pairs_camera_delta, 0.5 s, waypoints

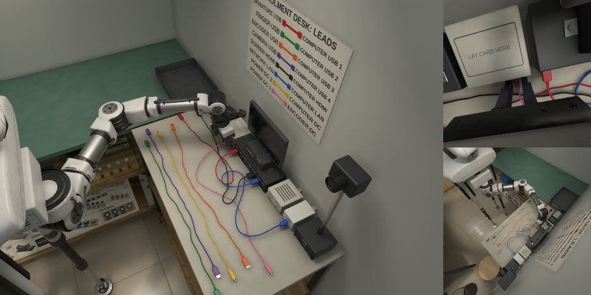R 19 -26 1278, 15 59 79, 45 67 -59, 20. Base. Camera 976, 1 -66 -75

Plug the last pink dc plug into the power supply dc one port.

position x=-3 y=-3 z=-37 rotation rx=-0.1 ry=+1.3 rz=+1.6
